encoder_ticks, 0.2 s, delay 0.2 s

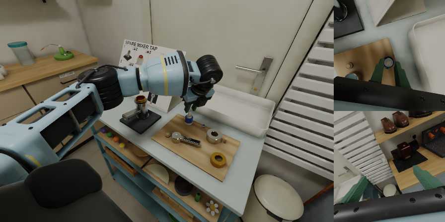R joints 62 88 36 127 83 -93 -134, 379 -453 470, 93 -11 -35, -17 -98 -14, 110. L joints 117 32 -84 76 -113 98 101, 650 273 89, 18 30 -94, 86 -51 0, 24. Torso joints 367. Base. Head 37 38. Camera 197 52 461, 63 48 -61, 61 -80 0
2751,3048,2455,3493,2988,985,527,110,3383,2409,1088,2910,759,3159,3199,24,367,0,0,2048,2472,2479

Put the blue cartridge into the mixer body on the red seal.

2751,3048,2455,3493,2988,984,527,110,3362,2405,1079,2902,746,3140,3202,24,367,0,0,2048,2472,2479
